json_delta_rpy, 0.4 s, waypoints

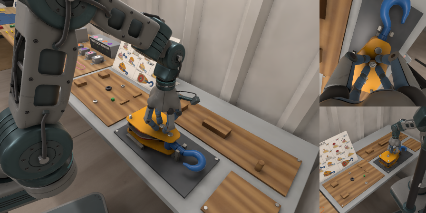R 496 -39 93, 0 0 -100, -100 5 0, 26, tips 0 -23 157, 23 0 157, 0 23 157, -23 0 158. Base. Camera 252 -461 540, 38 70 -60, 90 -44 5

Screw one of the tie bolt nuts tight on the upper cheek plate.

{"arm": {"position": {"x": 0.1, "y": 0.2, "z": -0.2}, "rotation": {"roll": 0.0, "pitch": 0.0, "yaw": -0.1}, "grip": 0.10, "thumb": {"thumb_x": 0.0, "thumb_y": 4.5, "thumb_z": -0.9}, "index": {"index_x": -3.8, "index_y": 0.0, "index_z": -1.0}, "middle": {"middle_x": 0.0, "middle_y": -3.8, "middle_z": -1.0}, "ring": {"ring_x": 5.3, "ring_y": 0.0, "ring_z": -0.9}}}
